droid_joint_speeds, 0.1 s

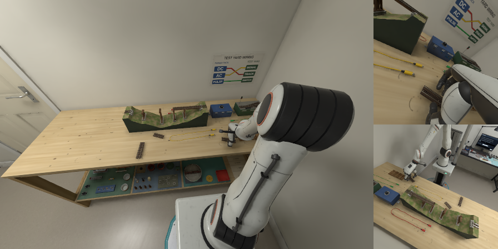R joints 29 12 132 103 8 -115, 529 -207 11, 0 0 -100, 95 -32 0, 25, tips 24 34 155, 24 99 156, 9 61 105, -14 58 94, -30 55 85. Torso joints 498. Base. Camera 21 147 726, 69 -7 -72, -10 -99 0

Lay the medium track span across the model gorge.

[0.00, 0.10, 0.02, 0.88, 0.06, -0.92, 0.86, 0.000, 0.019, -0.010, 0.000, -0.034, -0.010, 0.000, 0.000, -0.021, 0.000, 0.000, -0.020, 0.010, 0.010, -0.020, 0.000, 0.000, 0.000, 0.00]
